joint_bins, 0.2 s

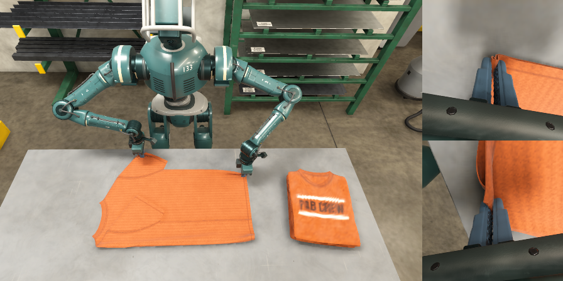R joints 47 57 -97 134 42 -77 -7, 227 -189 816, 0 1 -100, 100 1 0, 4. L joints 55 69 -90 112 65 -65 -41, 350 324 816, 0 0 -100, 100 1 0, 5. Torso joints 455. Base. Camera 1049 108 1974, -62 4 -79, 3 100 3

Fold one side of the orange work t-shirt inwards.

130 130 129 132 130 125 128 12 130 130 129 132 130 125 128 16 128 128 128 128
